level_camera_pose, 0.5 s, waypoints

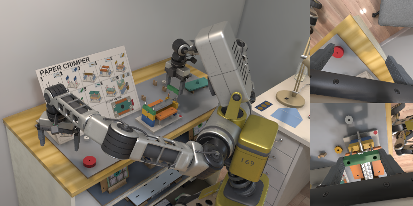R 180 858 1395, 0 100 -1, 69 0 -72, 71. L -245 847 935, 0 100 0, -99 0 11, 110. Base. Camera 1016, 6 56 82, 99 -10 0
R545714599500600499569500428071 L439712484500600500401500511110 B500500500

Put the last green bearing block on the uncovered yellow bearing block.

R545721599500600500569500428061
